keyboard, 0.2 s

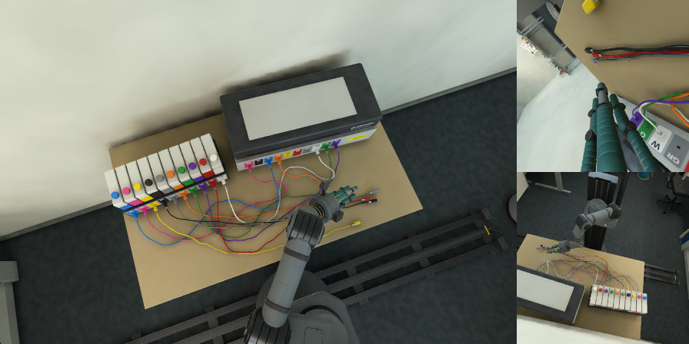R 364 1219 262, 76 44 48, -37 90 -24, 27. Base. Camera 1303, -1 96 27, 100 1 0

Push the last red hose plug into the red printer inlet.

> d5 f7 s13 e8
